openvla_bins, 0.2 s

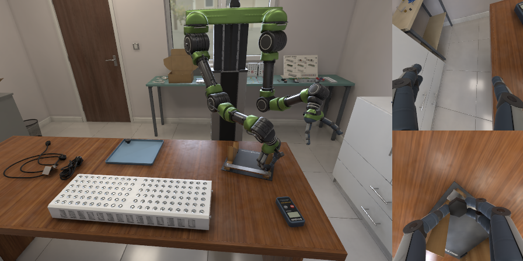R 351 175 1044, 1 89 46, -92 18 -34, 27, tips 0 -22 145, 12 22 147, -12 22 147. L 631 32 1053, 29 92 -25, -91 35 22, 126, tips 0 75 145, 12 -74 147, -12 -74 147. Base. Camera 704, -3 -89 -45

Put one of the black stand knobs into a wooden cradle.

129 130 129 128 128 128 24 128 125 129 128 129 127 128 128 128 128 128 128 128 128 128 255 128 128 128 128 128 128 128 128 128 128 128 128
